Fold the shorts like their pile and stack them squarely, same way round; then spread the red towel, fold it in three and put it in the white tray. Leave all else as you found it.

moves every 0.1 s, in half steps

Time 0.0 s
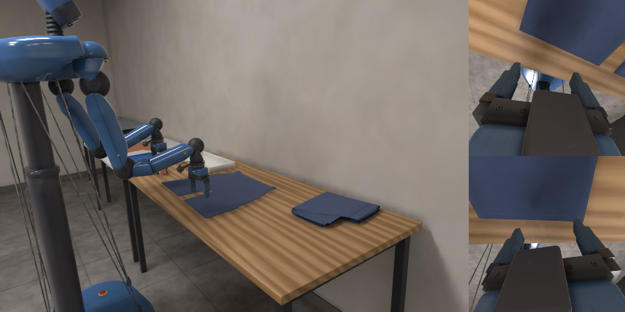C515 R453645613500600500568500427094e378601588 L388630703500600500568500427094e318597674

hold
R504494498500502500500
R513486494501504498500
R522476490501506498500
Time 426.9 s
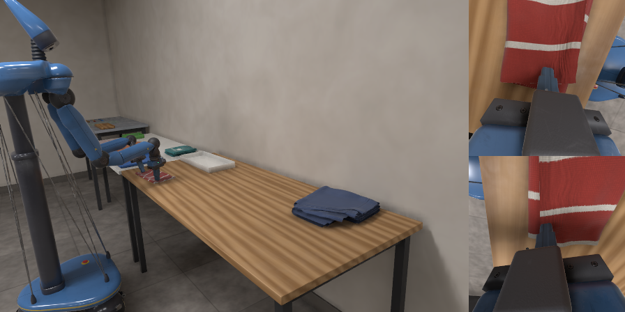C515 R373663735497600508554495584000e314611679 L339663783533590473425508435000e250615759

R506480497501510505500
R512480495501512505500
R515488495503512506500
R516496493502512508500
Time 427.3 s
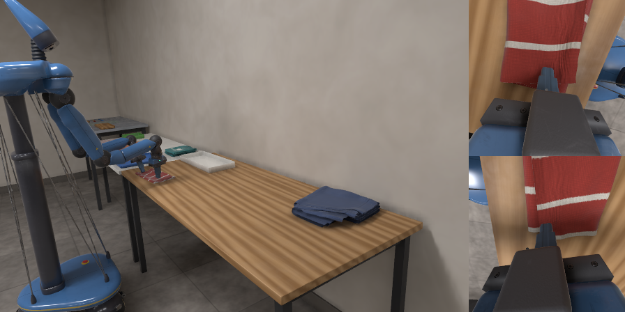C515 R376658734493599510562496579000e317610679 L339663783533590473425508435000e250615759

R517500491502512508500
R517502491503514506500
R516502493505514507500
R515504495503512506500
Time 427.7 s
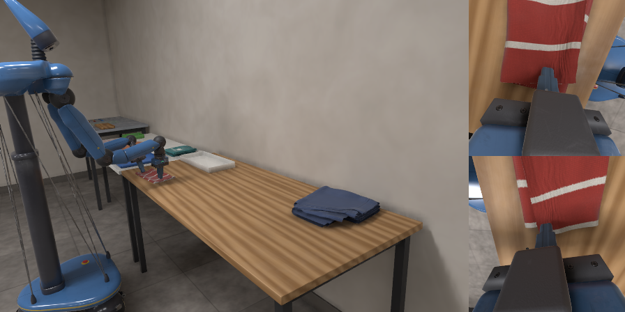C515 R379659732488598513570499572000e321609679 L339663783533590473425508435000e250615759

R510512499501508505500
R504520500502506504500
R502522501
R498520499
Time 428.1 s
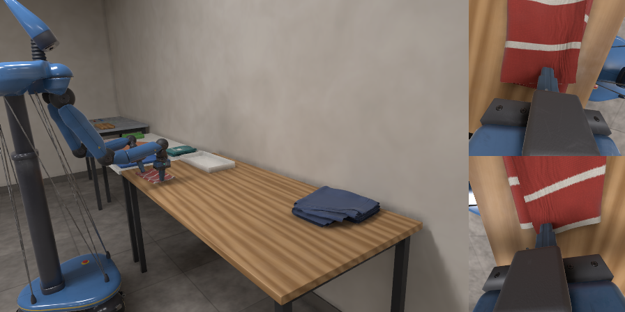C515 R381663732486598515573500568000e322609679 L339663783533590473425508435000e250615759

R497512498
R493504496
R490502494
R486502492
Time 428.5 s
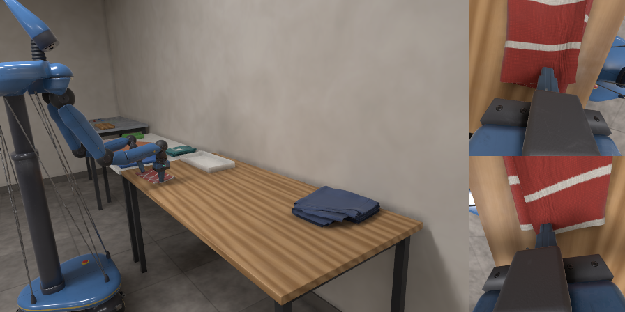C515 R380664731486598516573499568000e321609678 L339663783533590473425508435000e250615759

R486502492
R486502492499500502500
R486502492
R486502492
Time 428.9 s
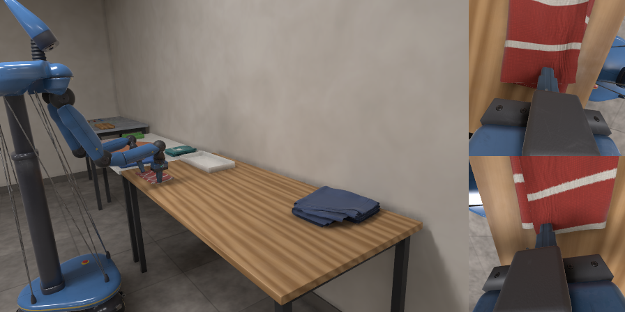C515 R377664730486598515573500568000e318611677 L339663783533590473425508435000e250615759

R488502493
R491502495
hold
hold
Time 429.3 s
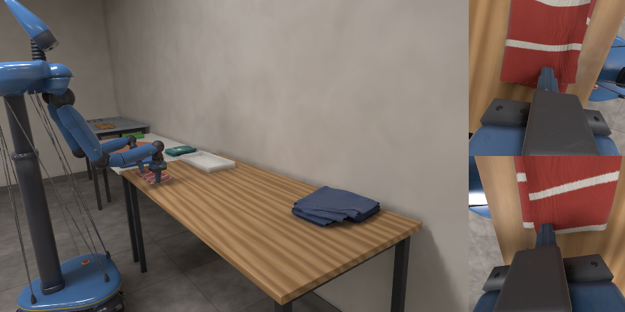C515 R375664729486598515573500568000e317611676 L339663783533590473425508435000e250615759

hold
R498498499 L500496500
R497494498 L498494499502500501500
R497488498498502499500 L498490499
R497484501 L498488496503502502500
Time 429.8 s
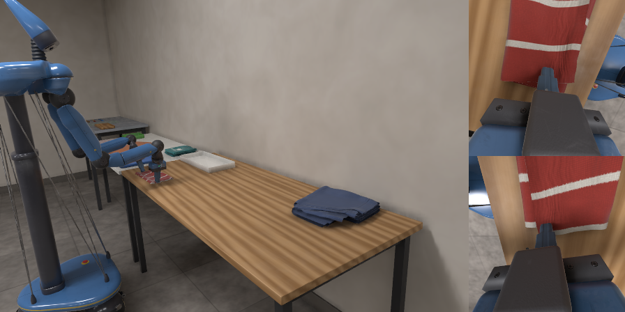C515 R375663728486598515573500568000e316612675 L339662783533591473425508435000e250615759

R496482500499502497500 L499486495505502503500
R494482499498502496500 L497486494504500505500
R494486499497502498500 L496488491504500505500
R491490499498504499500 L498492492505500503500
